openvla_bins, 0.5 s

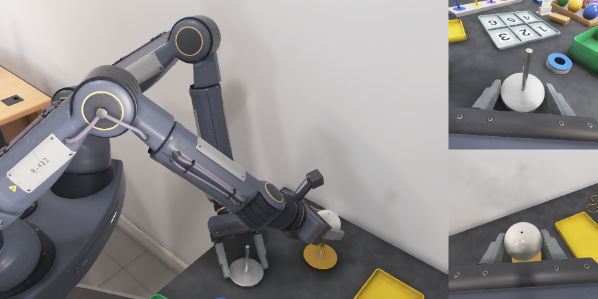R 217 157 899, 69 27 67, 48 51 -71, 59. L 46 256 920, 24 89 -38, -96 16 -23, 74. Base. Camera 766, 0 -81 -59

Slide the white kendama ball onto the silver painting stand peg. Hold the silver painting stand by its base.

74 109 96 130 107 112 114 128 128 128 128 128 128 150 128 128 128
